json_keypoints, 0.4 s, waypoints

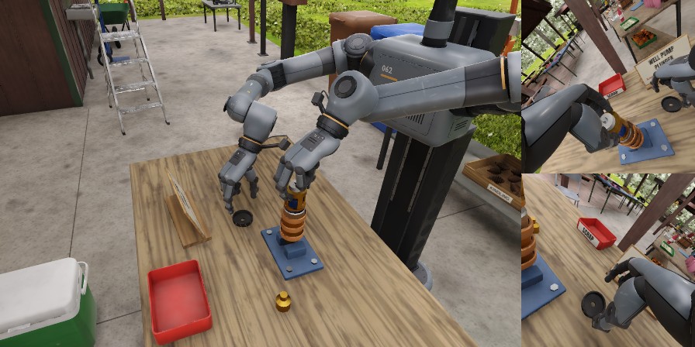R 630 -61 68, -3 10 -99, 99 13 -2, 45, tips 17 4 124, 27 88 125, 6 44 75, -13 41 66. L 582 102 199, 0 -3 -100, -100 -3 0, 38, tips 16 -20 123, 26 -75 125, 6 -74 124, -14 -42 56. Base. Camera 947 520 625, -45 -68 -58, -84 54 1
{"right": {"points": [633.6, -73.4, 187.2, 597.9, -65.3, 68.4, 662.2, -57.1, 67.3], "thumb": [16.6, 4.5, 123.9], "index": [27.3, 87.9, 125.0], "middle": [5.6, 43.6, 74.8], "ring": [-13.1, 40.5, 66.2]}, "left": {"points": [583.0, 104.9, 319.2, 553.5, 100.8, 199.4, 611.5, 102.3, 199.1], "thumb": [16.2, -20.2, 123.5], "index": [26.1, -75.1, 124.8], "middle": [5.6, -74.3, 124.4], "ring": [-13.5, -42.4, 56.4]}, "base": [0.0, 0.0, 0.000]}

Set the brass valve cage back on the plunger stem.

{"right": {"points": [633.4, -73.3, 187.4, 597.6, -65.3, 68.6, 662.0, -57.0, 67.6], "thumb": [16.6, 4.7, 123.8], "index": [27.1, 88.2, 125.0], "middle": [5.6, 43.5, 74.8], "ring": [-13.3, 40.5, 66.3]}, "left": {"points": [581.9, 105.1, 309.9, 559.2, 101.3, 190.0, 603.9, 102.4, 189.8], "thumb": [16.1, -21.6, 123.5], "index": [26.1, -74.6, 124.8], "middle": [5.6, -73.8, 124.4]}, "base": [0.1, 0.0, 0.000]}
